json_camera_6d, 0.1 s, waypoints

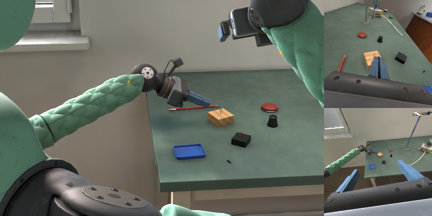R 177 -152 1059, -2 6 100, 98 -18 3, 110. L 136 -16 1677, 92 36 17, -1 44 -90, 3. Camera 798, 0 -90 -44
{"right": {"position": [0.177, -0.152, 1.059], "rotation": [-0.182, -0.982, 0.052, 0.983, -0.181, 0.033], "gripper": 0.110}, "left": {"position": [0.136, -0.016, 1.677], "rotation": [0.401, -0.823, -0.402, -0.007, 0.436, -0.900], "gripper": 0.003}}

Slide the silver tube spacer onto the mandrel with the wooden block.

{"right": {"position": [0.178, -0.152, 1.059], "rotation": [-0.183, -0.982, 0.052, 0.983, -0.181, 0.033], "gripper": 0.110}, "left": {"position": [0.140, -0.017, 1.686], "rotation": [0.363, -0.845, -0.392, 0.060, 0.441, -0.895], "gripper": 0.000}}
